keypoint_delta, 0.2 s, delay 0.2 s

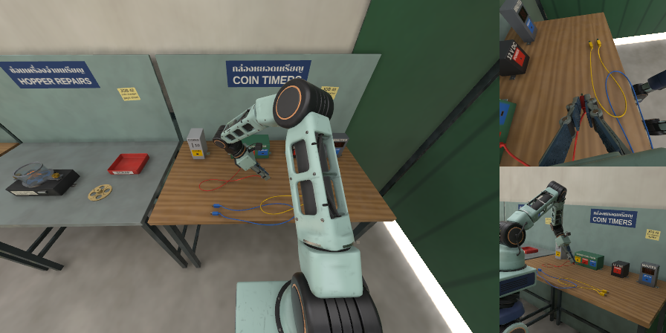R 74 581 533, 61 79 4, 16 -7 -98, 11. Base. Camera 706, 0 70 71, 100 0 0

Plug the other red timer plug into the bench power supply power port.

R602474532423533513436536540
